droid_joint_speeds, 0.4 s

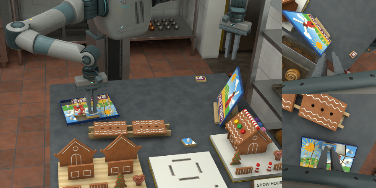R joints 87 73 -92 112 -92 86 -127, 508 -456 48, 0 0 -100, -24 -97 0, 11. L joints 112 23 -105 74 111 -90 -22, 701 146 238, 0 0 -100, -94 -34 0, 22. Torso joints 667. Base. Camera 1844 -1159 1048, -69 50 -52, 57 82 3

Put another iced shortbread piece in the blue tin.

[-0.05, 0.01, -0.01, 0.01, -0.05, -0.08, 0.01, 0.93, 0.00, 0.00, 0.00, 0.00, 0.00, 0.00, 0.00, 0.83, 0.000, 0.000, 0.000, 0.000]
